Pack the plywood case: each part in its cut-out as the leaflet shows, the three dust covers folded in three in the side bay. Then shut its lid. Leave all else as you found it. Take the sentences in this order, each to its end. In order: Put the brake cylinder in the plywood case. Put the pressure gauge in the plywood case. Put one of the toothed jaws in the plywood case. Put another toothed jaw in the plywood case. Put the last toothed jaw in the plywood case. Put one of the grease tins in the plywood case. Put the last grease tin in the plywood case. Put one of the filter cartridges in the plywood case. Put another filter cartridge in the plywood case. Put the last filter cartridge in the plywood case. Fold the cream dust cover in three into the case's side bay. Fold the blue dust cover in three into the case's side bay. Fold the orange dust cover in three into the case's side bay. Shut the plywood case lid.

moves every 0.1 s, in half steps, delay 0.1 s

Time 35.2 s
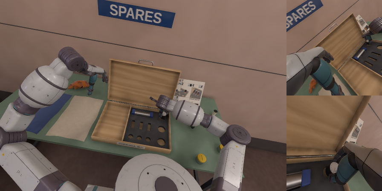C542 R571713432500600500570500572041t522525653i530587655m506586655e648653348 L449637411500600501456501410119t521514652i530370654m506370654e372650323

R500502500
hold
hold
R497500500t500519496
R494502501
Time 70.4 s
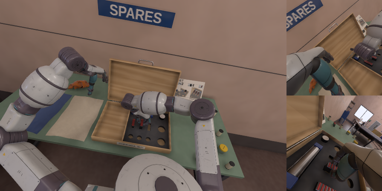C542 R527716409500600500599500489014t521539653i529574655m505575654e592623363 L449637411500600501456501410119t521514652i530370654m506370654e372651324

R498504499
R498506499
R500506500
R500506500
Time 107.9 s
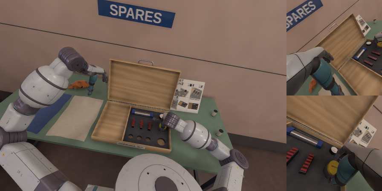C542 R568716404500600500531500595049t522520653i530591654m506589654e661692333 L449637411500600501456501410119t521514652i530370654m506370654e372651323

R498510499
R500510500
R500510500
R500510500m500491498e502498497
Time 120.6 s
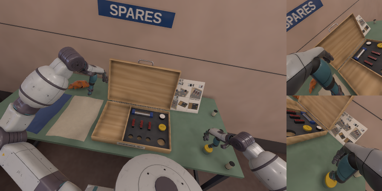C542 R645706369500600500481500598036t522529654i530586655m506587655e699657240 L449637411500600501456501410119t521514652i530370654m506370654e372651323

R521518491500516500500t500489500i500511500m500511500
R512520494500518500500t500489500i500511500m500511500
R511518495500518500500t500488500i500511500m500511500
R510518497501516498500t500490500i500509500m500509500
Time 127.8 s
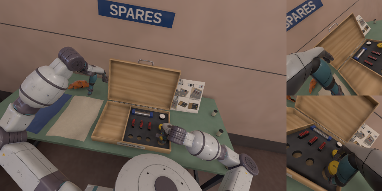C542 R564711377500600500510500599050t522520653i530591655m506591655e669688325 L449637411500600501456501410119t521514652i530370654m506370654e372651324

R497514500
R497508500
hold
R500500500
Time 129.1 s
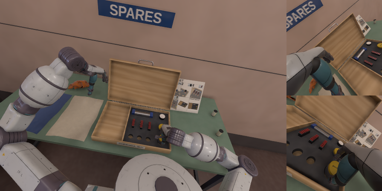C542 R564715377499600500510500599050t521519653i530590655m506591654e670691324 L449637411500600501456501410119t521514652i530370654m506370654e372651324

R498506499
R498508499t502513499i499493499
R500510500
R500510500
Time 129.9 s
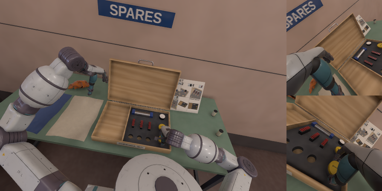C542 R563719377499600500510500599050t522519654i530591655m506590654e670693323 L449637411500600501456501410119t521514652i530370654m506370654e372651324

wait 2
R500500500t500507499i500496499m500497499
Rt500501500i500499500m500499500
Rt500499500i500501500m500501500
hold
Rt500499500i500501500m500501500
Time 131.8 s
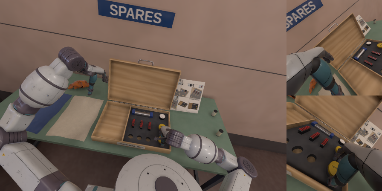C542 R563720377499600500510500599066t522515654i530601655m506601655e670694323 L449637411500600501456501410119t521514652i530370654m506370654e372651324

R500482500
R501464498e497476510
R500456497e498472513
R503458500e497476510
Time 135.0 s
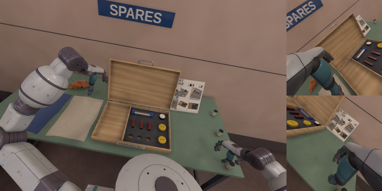C542 R657704347500600500488500599053t521521654i530595655m506595654e691643211 L449637411500600501456501410119t521514652i530370654m506370654e372650323

R591504470500496500500
R566510481
R539518491498498499500
R521524498
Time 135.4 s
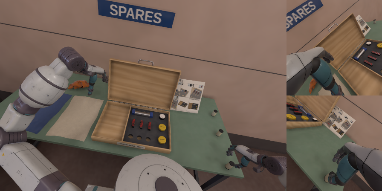C542 R676705341500600500485500599053t521521654i530595655m506595654e688641202 L449636411500600501456501410119t521514652i530370654m506370654e372650323

R518522498
R511514498
hold
R500500500
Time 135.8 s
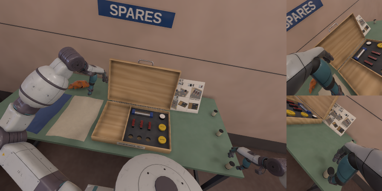C542 R680709340500600500484500599053t521521654i530595655m506595654e688641203 L449637411500600501456501410119t521514652i530370654m506370654e372650323

hold
R499502502
R500514500
R498528499
R498534499
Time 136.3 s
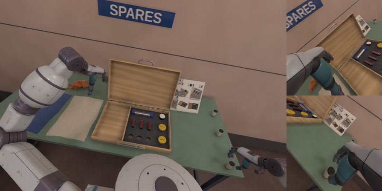C542 R679710340501600500484500599053t521521654i530595655m506595654e688641203 L449637411500600501456501410119t521514652i530370654m506370654e372650323

R500534500
R500532500
R500528500
R500518500
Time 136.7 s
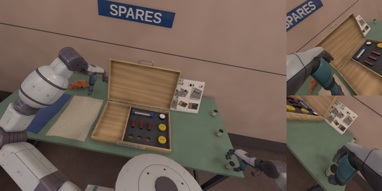C542 R679718340500600500484500599053t521521654i530595655m506595654e688641204 L449637411500600501456501410119t521514652i530370654m506370654e372650323

hold
hold
hold
Rt500504500i500496500m500496500
Rt500505500i500494500m500495500
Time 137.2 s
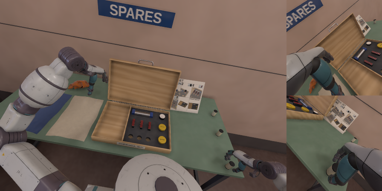C542 R679719340501600500484500599051t521522654i530594655m506594655e688641204 L449637411500600501456501410119t521514652i530370654m506370654e372650323

Rt500505500i500494500m500495500
Rt500505500i500494500m500495500
Rt500505500i500494500m500495500
Rt500505500i500494500m500495500
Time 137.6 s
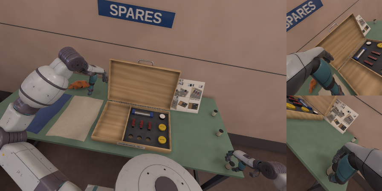C542 R679719340501600500484500599039t522527654i530587655m506588655e688641204 L449637411500600501456501410119t521514652i530370654m506370654e372650323

Rt500505500i500494500m500495500
Rt500506500i500494500m500495500
Rt500506500i500494500m500495500
Rt500501500i500498500m500495500
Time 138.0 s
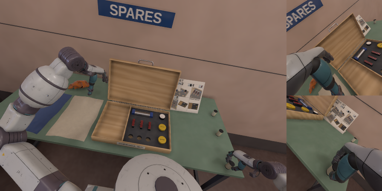C542 R679719340501600500484500599027t522533654i530580655m506582655e688641204 L449637411500600501456501410119t521514652i530370654m506370654e372650323

Rt500500499m500495500
Ri500499499m500495500
Rt500506499i500496499m500500499
Rt500511498i500493498m500500499
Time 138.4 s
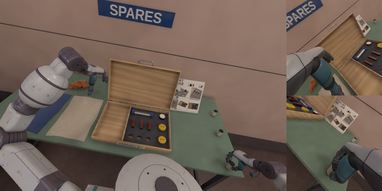C542 R679719340501600500484500599025t521532654i530578655m506577655e688641204 L449637411500600501456501410119t521514652i530370654m506370654e372650323

Rt501513498
Rt501511498m500498499
Ri500493498m500497499
Rt501509498
hold
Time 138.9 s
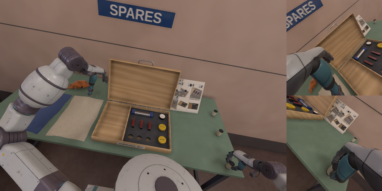C542 R679719340501600500484500599024t521534654i530578655m506579654e688641204 L449637411500600501456501410119t521514652i530370654m506370654e372650323

hold
R498488499e499506494
R497476500
R497470500t502510498i499492498
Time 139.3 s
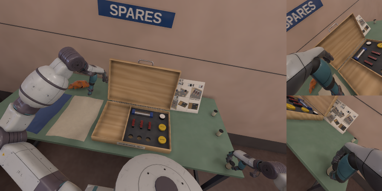C542 R679718340501600500484500599024t521534654i530578655m506579654e688641204 L449637411500600501456501410119t521514652i530370654m506370654e372650323

R494470501t502511498
R481466506m500497499
R467462515
R458460521
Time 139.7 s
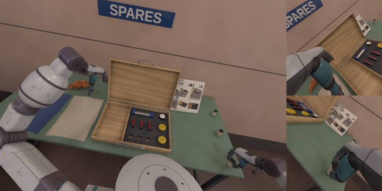C542 R676711341501600500484500599024t521534654i530578655m506579654e688641203 L449637411500600501456501410119t521514652i530370654m506370654e372650323

R455460522
R454460519
R453462520e512514521
R438474524e517522532
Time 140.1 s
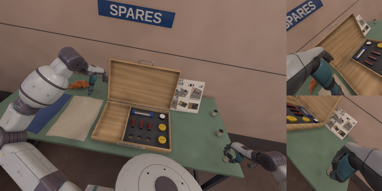C542 R666701346501600500484500599023t521534654i530578655m506579654e690642209 L449637411500600501456501410119t521514652i530370654m506370654e372650323

R423488528
R413496531t502512497i500491498
R413498531t502513497m500496499
R415498530
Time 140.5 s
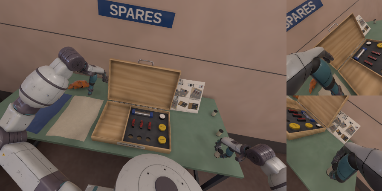C542 R648700352501600500484500599023t521534654i530578655m506579654e695647220 L449637411500600501456501410119t521514652i530370654m506370654e372651324

R413498528
R412498530
R413498531
R415498530
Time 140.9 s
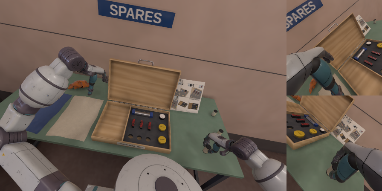C542 R632699357501600500484500599023t522534654i530578655m506578655e698653232 L449637411500600501456501410119t521514652i530370654m506370654e372651324

R413498528
R412496530
R413496531e494552621
R412498530e487544621
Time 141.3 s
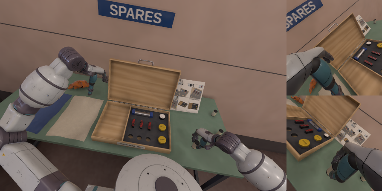C542 R614699363500600500484500599023t522534654i530578655m506578655e699665255 L449637411500600501456501410119t521514652i530370654m506370654e372651324

R413498528
R413498528
R415498530
R413496531
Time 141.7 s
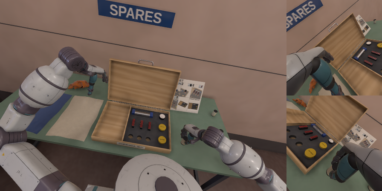C542 R593698370500600500484500599023t522534654i530578655m506578655e693676287 L449637411500600501456501410119t521514652i530370654m506370654e372650323

R413496528e449522619
R408498522e445516613
R405500515e438514610
R403502511e433514607
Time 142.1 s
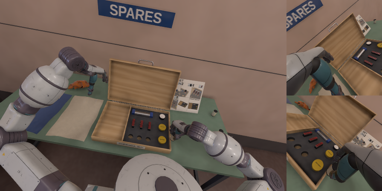C542 R577698375500600500484500599023t522534654i530578655m506578655e684680306 L449637411500600501456501410119t521514652i530370654m506370654e372650324

R403502511e429512602
R402500513e421508599
R403500511e419506592
R403500511e415504587
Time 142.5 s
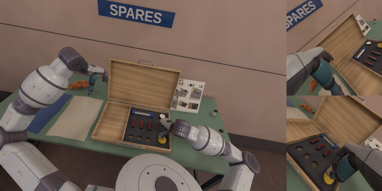C542 R556698377500600500484500599023t522534654i530578655m506578655e669682327 L449637411500600501456501410119t521514652i530370654m506370654e372651324

R403502511e413502580
R403500511e417476574
R403500511e422458567
R405500513e418468562
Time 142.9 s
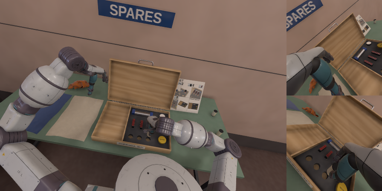C542 R535698379500600500484500599023t522534654i530578655m506578655e651681344 L449637411500600501456501410119t521514652i530370654m506370654e372650323

R406502511502500501500e419466555
R419510510e435460542
R433518508e443474531
R439522506t501512497i499490497e447500526
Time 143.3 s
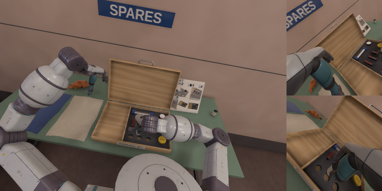C542 R515700382501600500485500599023t522534654i530578655m506578655e632672358 L448637411500600501456501410119t521514652i530370654m506370654e372650324

R444522506e449510523
R462524505
R483522503
R494522501
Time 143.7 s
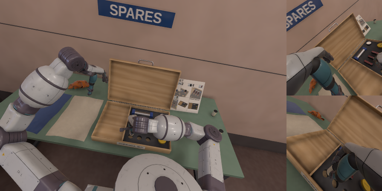C542 R507705383500600500484500599023t521534654i529578655m506578654e624674361 L448637411500600501456501410119t521514652i530370654m506370654e372650323

R497520500
R497514500
hold
hold
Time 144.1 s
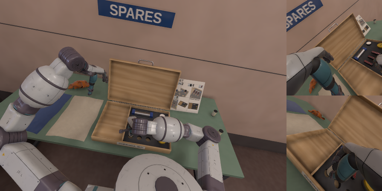C542 R506708383500600500484500599023t521534654i529578655m506578654e624676361 L449637411500600501456501410119t521514652i530370654m506370654e372650323

hold
R498508499
R496516499
R494514501
hold
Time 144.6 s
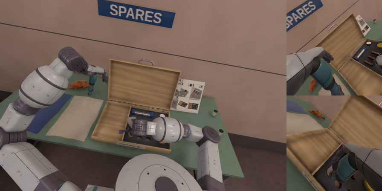C542 R506710383500600501484499599023t521534654i529578655m506578654e623678361 L449637411500600501456501410119t521514652i530370654m506370654e372650323

hold
R501500498
hold
hold
R503502500
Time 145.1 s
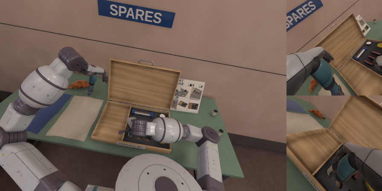C542 R505710383500600501484499599023t521534654i529578655m506578654e623678361 L449637411500600501456501410119t521514652i530370654m506370654e372650323

R506504499
R506506499
hold
R500502500
